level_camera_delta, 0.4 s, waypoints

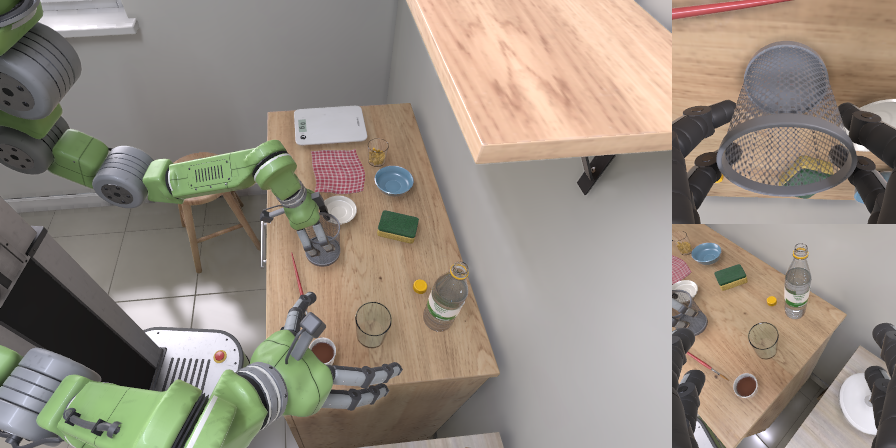R 6 530 200, 53 63 56, 74 -2 -67, 126, tips 18 -74 147, 18 74 147, -18 74 147, -18 -74 147. L -38 773 551, 34 94 5, -13 0 99, 71, tips 19 45 147, 18 -41 146, -18 -41 147, -18 44 146. Camera 852, 0 80 60, 100 0 0

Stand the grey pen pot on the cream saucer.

R500500500500500500500 L500494501500500500487t500498500i500507500m500507500r500491500
